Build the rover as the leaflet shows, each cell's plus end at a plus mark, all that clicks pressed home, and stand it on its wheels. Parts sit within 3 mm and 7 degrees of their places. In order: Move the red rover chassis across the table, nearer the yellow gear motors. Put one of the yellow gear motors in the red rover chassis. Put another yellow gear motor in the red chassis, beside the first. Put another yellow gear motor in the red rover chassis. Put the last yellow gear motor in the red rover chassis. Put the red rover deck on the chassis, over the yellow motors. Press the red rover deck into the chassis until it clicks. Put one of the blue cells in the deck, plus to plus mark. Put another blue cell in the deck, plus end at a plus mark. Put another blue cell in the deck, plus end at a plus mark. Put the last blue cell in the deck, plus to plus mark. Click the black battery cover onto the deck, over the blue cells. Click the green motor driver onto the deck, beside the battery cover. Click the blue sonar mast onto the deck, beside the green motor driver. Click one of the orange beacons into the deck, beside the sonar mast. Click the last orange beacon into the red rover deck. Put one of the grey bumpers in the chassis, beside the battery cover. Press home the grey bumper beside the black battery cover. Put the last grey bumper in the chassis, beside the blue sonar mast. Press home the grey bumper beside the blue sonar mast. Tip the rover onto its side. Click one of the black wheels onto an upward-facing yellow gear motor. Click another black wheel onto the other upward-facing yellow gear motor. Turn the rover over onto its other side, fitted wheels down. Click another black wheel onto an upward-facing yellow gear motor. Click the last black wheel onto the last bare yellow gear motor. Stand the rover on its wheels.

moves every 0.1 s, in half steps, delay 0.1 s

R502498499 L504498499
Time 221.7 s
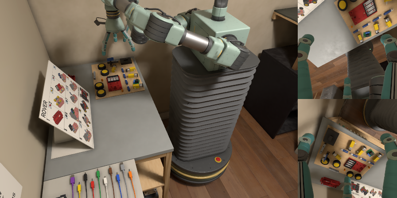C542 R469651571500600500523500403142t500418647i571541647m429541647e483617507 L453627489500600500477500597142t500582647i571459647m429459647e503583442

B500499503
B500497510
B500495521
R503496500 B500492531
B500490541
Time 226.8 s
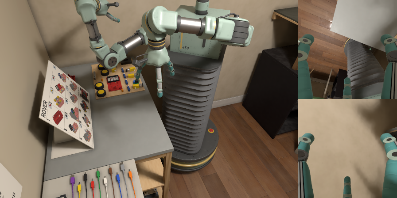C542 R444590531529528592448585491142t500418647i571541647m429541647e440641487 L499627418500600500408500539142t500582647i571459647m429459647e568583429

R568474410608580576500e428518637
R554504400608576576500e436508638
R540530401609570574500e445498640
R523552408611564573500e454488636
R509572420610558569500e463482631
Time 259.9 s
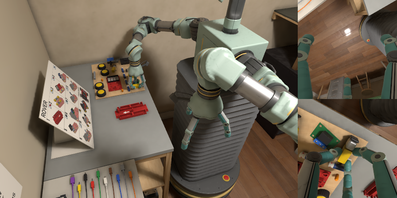C542 R472701506500600500519500402024t500480647i517510646m483511646e489635574 L531630358500600500472500596142t500582647i571459647m429459647e589597326

Rm508491496
Rt500509496i496495497
Ri497495498m506490496
hold
hold
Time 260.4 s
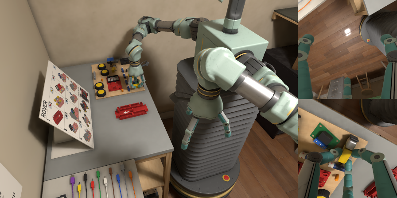C542 R472701506500600500519500402021t500480647i514509645m485511646e489635574 L531630358500600500472500596142t500582647i571459647m429459647e589597326

R503480500t500515493i493492495m511487492
R502464499500498500500t500517492i491490494m513485491
R501444494500488500500e490464497
R504438488500472500500m513484491
R504448475500440500500i494491495m512484491
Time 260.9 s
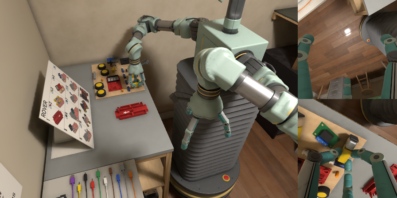C542 R472697506500600500521500402019t500480647i512508644m486510646e489633574 L531630358500600500472500596142t500582647i571459647m429459647e589597326

R506464464500408500500
R506478457500386500500
R505486452500374500500i495491496m511483491
R506490449500370500500
R506492449500368500500
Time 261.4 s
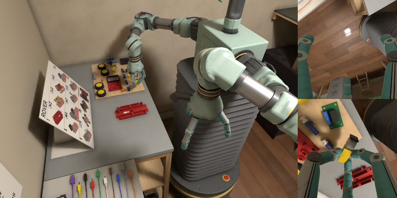C542 R472690498500600500577500436019t500480647i512508644m485510646e483625566 L531630357500600500472500596142t500582647i571459647m429459647e589597326

R506492449500370500500i497491497
R506492449500370500500
R506492449498370501500e473466445 Le496500501
R507492448498368501500
R506492449498368501500t499518491i498492497m510482490
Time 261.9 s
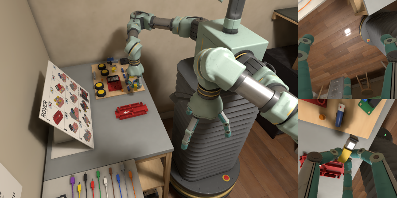C542 R473689488500600500598500520019t500479647i512508644m486510646e477619556 L531630357500600500472500596142t500582647i571459647m429459647e589597326

R506492449500368500500
R507492451500368500500
R507494451500368500500
R506496454498368501500t499518491i499491498m510483491
R506502457498370501500
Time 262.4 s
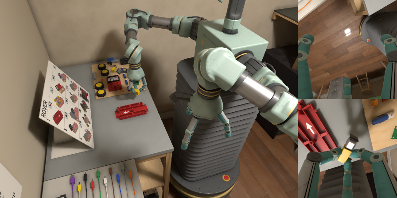C542 R474688477500600500545500589019t500479647i512508644m485509645e473613545 L531630357500600500472500596142t500582647i571459647m429459647e589597326

R504510460498378501500
R505520465500392500500
R504538470500426500500
R502552479500458500500t499519491i500491498m510484491
R502546489
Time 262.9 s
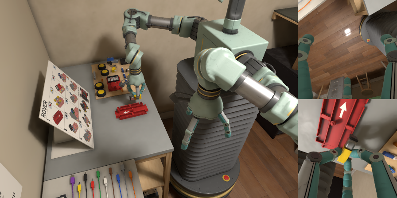C542 R475692470500600500475500597019t500479647i513508645m486509645e471613536 L531630357500600500472500596142t500582647i571459647m429459647e589597326

hold
hold
hold
hold
hold
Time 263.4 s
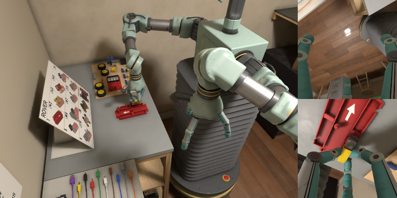C542 R475697469500600500471500596019t500479647i513507645m486509645e471615535 L531630357500600500472500596142t500582647i571459647m429459647e589597326

R504502502497508500500
R506506505497514500500
R506506505497514500500t499519490
hold
R502506503
R501512502
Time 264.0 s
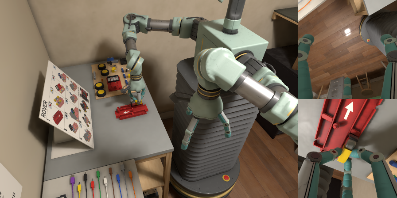C542 R475698469500600499477501597019t500479646i513507645m486509645e471617536 L531630357500600500472500596142t500582647i571459647m429459647e589597326

R501512502
hold
hold
hold
hold
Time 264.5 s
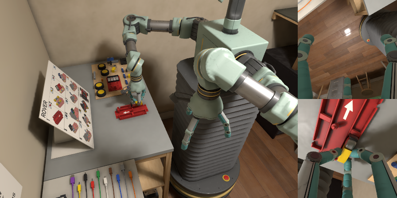C542 R475700469500600499477501597019t500479646i513507645m486509645e471618536 L531630357500600500472500596142t500582647i571459647m429459647e589597326

R502502503t499530482i490486492m519479484
R502506503t499527485i488487491m521485485
Rt500509496i496495498m507493496
R501504502t500498500i501500500m499499500
R501500502t500497500i503501500m496499500
Rt500497500i504502500m495500500
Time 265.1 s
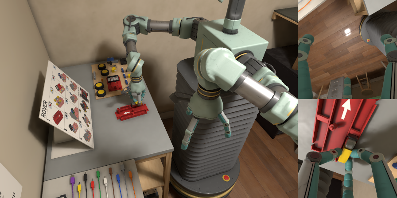C542 R475701469500600499477501597021t500477646i513508645m486511645e471619536 L531630357500600500472500596142t500582647i571459647m429459647e589597326

Rt500497500i504502500m495501500
hold
hold
Rt500501500
Rt500501500i503501501m498501501
Ri504502501m498501501
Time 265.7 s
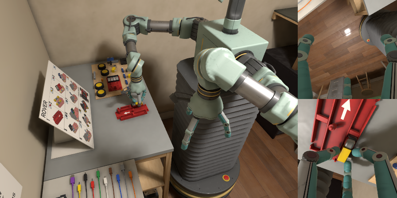C542 R475701469500600499477501597030t500474646i517510645m481512645e471619536 L531630357500600500472500596142t500582647i571459647m429459647e589597326

Ri504502501m497501501
hold
Rm497501501
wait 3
Rm497501501
R502500503
hold
hold
R502478503
R502454506t500498500i502501501m495503501
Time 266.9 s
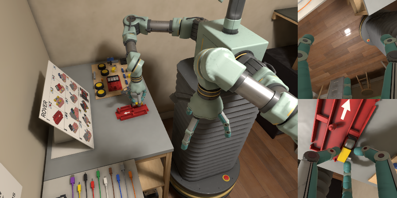C542 R475701469500600499477501597034t500475646i521512646m478512646e471619536 L531630357500600500472500596142t500582647i571459647m429459647e589597326

R499432516m497502500
R495430535t500498500i502501501m500501500
R488450573500502500500
R480474607i501501500
R474494633502504499500m500499500
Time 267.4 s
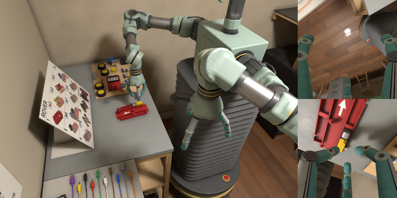C542 R474691475500600499478501597039t500472647i523513647m476515647e474611546 L532630357500600500472500596142t500582647i571459647m429459647e589597326

R473502645
R474504646500504500500e562496625
R474506646501504502500
R474504646501504502500
R474506646503504500500
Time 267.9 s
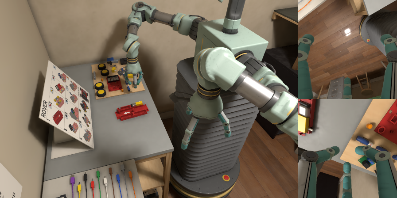C542 R469691500500600499480501598040t500472646i524514647m475514647e483611567 L531630358500600500472500596142t500582647i571459647m429459647e589597326

R472506647
R473506645502504499500
R475504628
R482504606
R488502570501502502500
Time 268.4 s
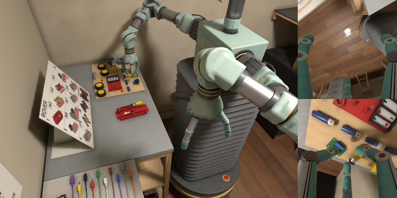C542 R463693531501600499482501598040t500472646i524514647m475514647e501613588 L531630358500600500472500596142t500582647i571459647m429459647e589597326

hold
hold
hold
hold
hold
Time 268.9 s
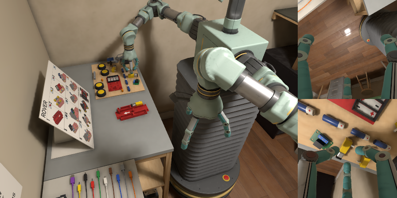C542 R462693537500600500483500599040t500472646i524514647m475514647e504614590 L531630358500600500472500596142t500582647i571459647m429459647e589597326

hold
hold
R502496499
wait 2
R502516499
R503536498
R502546499
R502542499
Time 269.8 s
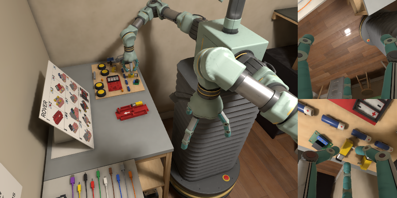C542 R462698537500600500483500599040t500472646i524514647m475514647e503615589 L531630358500600500472500596142t500582647i571459647m429459647e589597326

R503528500
R503514500
hold
Rt500504500i496498500m504498500
Rt500508500i493496500m507496500
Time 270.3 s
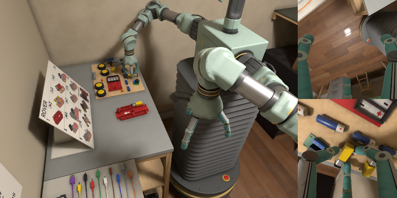C542 R462701537500600500483500599038t500473646i523514647m476513647e502617589 L531630358500600500472500596142t500582647i571459647m429459647e589597326

Rt500504499i495497498m506497498
Rt500502500i498498500m503499500
Rt500501500i499499500m502499500
Rt500505498i495497498m505497498
Rt500508497i490494496m509494496
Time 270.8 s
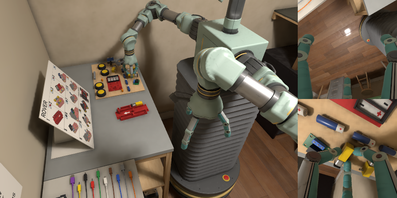C542 R462701537500600500483500599028t500478647i519511646m482511647e502617589 L531630358500600500472500596142t500582647i571459647m429459647e589597326

Ri491494496m508495496
Rt500508497
Ri495493497m503497499
Rt500509497m502497499
Ri495492497m502496499
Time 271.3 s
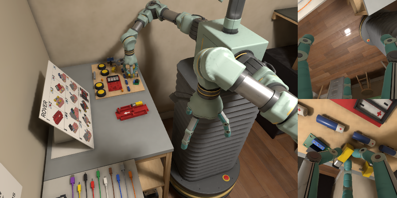C542 R462701537500600500483500599021t500479646i515511645m487509645e502617589 L531630358500600500472500596142t500582647i571459647m429459647e589597326

hold
Rt500509496i495491496
Rm502495498
R503494500t500511495i493489495m504494497
R503480500t500515493i488487492m509491494
R502460499500502500500t500516492i487486491e503480500
